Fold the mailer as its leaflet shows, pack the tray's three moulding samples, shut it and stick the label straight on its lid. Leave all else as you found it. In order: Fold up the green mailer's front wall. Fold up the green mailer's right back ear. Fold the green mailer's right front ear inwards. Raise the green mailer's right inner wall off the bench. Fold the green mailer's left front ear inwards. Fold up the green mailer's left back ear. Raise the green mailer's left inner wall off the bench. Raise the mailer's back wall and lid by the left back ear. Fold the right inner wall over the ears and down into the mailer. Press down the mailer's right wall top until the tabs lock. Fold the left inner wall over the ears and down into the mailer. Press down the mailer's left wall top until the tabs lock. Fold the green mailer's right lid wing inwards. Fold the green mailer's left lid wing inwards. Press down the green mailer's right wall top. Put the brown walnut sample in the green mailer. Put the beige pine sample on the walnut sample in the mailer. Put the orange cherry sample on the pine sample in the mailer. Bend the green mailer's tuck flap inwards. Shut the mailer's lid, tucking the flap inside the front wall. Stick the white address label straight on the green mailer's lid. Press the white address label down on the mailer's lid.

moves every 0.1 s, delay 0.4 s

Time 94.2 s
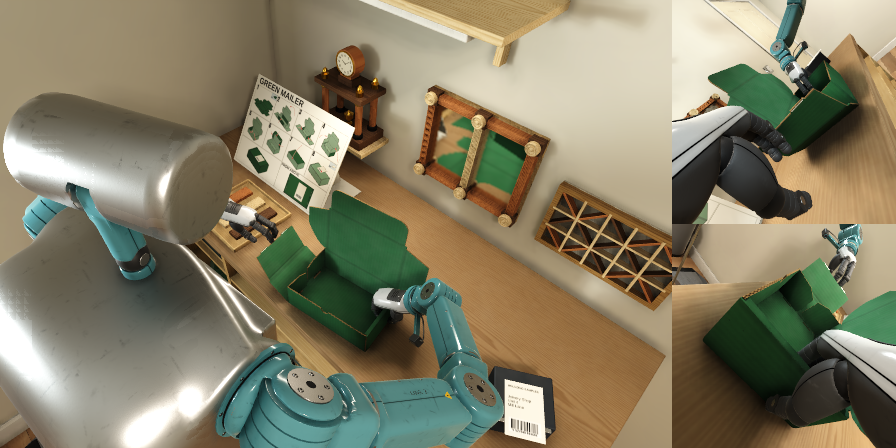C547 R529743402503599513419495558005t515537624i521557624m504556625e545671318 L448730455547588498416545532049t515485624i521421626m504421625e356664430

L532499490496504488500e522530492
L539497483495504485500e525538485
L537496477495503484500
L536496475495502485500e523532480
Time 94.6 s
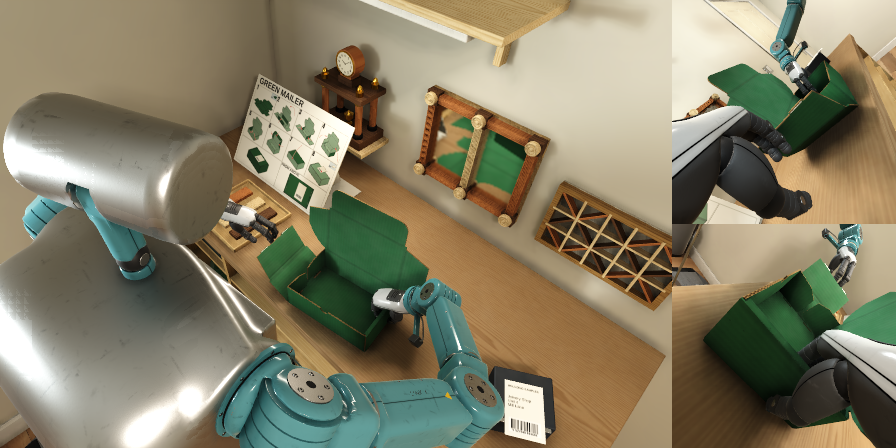C547 R528743402503599513419495558005t515536624i521557625m504556625e545671318 L448730455547588498417545532049t515485624i521421626m504421625e356664430

L535498475496502487500
L534500476497501491500
L532501478499500495500
L527502481i500499499
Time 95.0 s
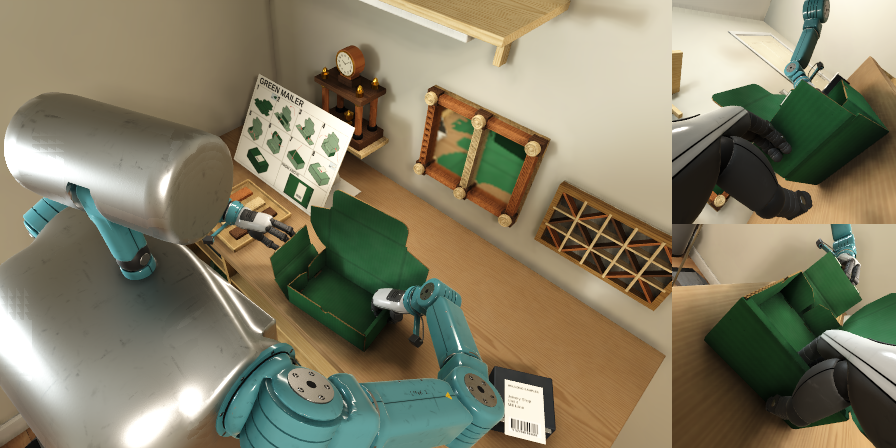C547 R528743402503599513419495559005t515536624i521557625m504556625e545671318 L465728447565575489431564532049t515485624i521421626m504421625e365677425

Rt501512496m501494497 L521503484
Rt501514495i500495498m501493496 L513503490i500498500
Rt501512496i500496499m501494497 Li500498500
Rt501513495i500495498m500493496
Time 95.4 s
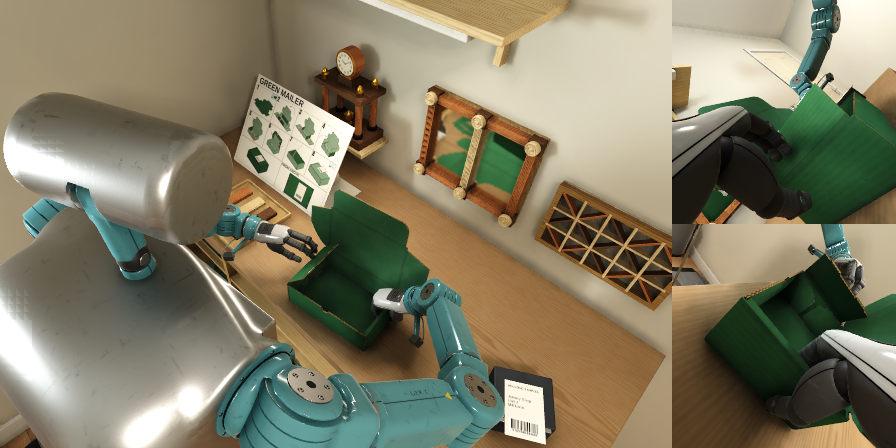C547 R529743402503599513419495559005t515536624i521556625m504556625e545671318 L479728437573567486439573530048t515485624i521423626m504421625e375687418

Rt500512496i500496499m500494497
Rt501514495i500495498 Li500500501
Rt501516494i499494497m501493496 L502502499500501504500i500505501m500505500
L505503498502503511500e501487518
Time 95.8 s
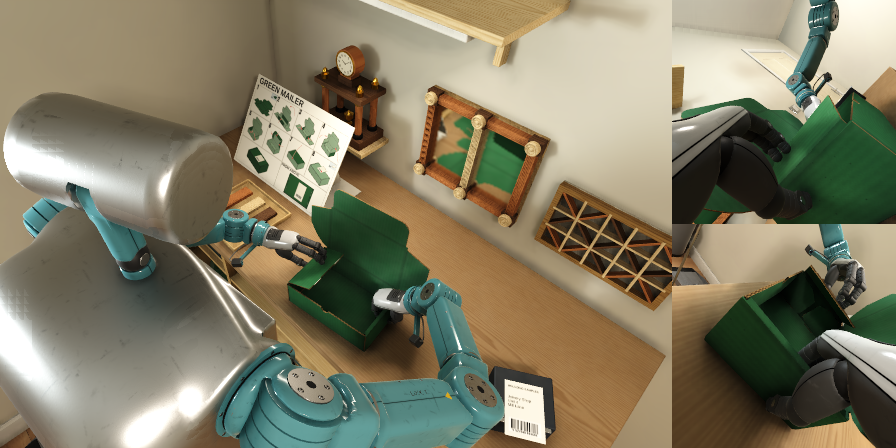C547 R529743402503599513419495559004t515536624i521556625m504556625e545671318 L483728434573567486439573530050t515486624i521420625m504421625e378689417

Ri500494498 L506504498505505516500i500505500m500505500
L505506499506505517500i500499500m500505500
L504507500507506516500t501496500i500502500m500501500
L503507501507507516500t501493499i500504499
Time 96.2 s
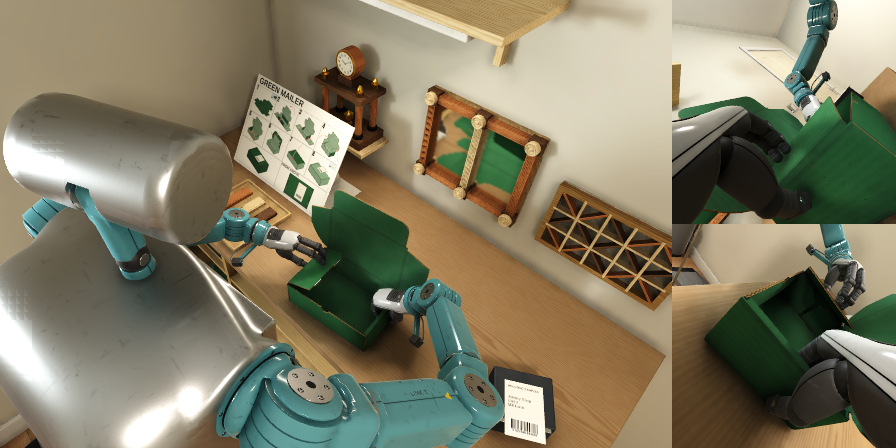C547 R528743402503599513419495559004t515536624i521556624m505556624e545671318 L483729433570570485436571531048t514486624i521421626m504423625e378688417

L503507501508507516500
L502507501508507515500t501493499i500505499m500503499
L501506501508507513500t500495500m500504499
L501506501507507512500
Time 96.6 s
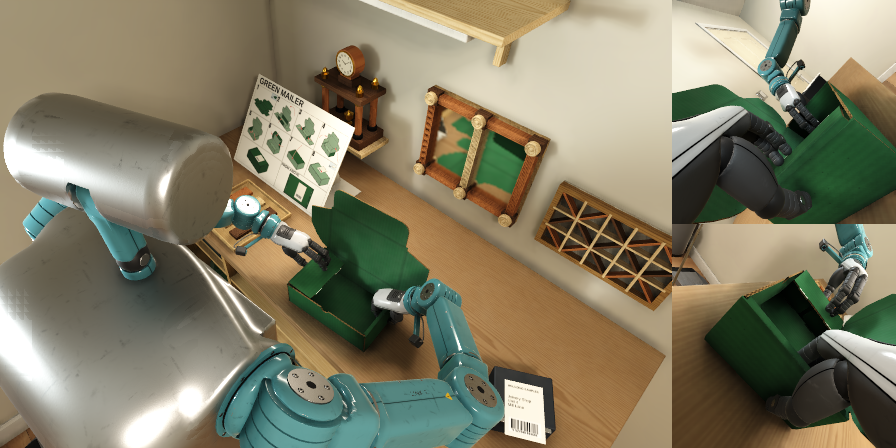C547 R529743402503599513419495559004t515537624i522556624m505556624e545671318 L485731433551585488425551543044t515484624i521424626m504427625e380680427

Rt500513496i499496499m500493497 L501507502507505511500i500503500m500503500e516488510
Rt500510497i499497499m500494497 L501507502506503509500t500497500i500503500m500503500e513489508
L500507502505501507500i500503500
L500507502505500507500t500496500i500503500m500502500
